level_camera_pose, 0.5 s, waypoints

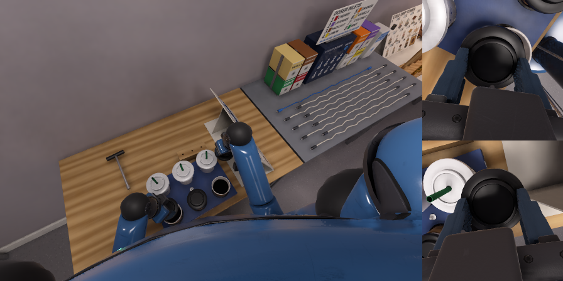R 57 673 343, -11 96 26, 93 0 38, 58. L -175 741 124, 13 98 15, 75 0 -66, 58. Base. Head -14 60. Camera 884, 0 87 50, 100 0 0
R514668336489596526593500538058 L456685281513598515575500434058 B500500500 E500500

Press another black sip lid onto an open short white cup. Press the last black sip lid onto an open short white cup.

R516682312481595525578500562052 L456685281513598515575500434052
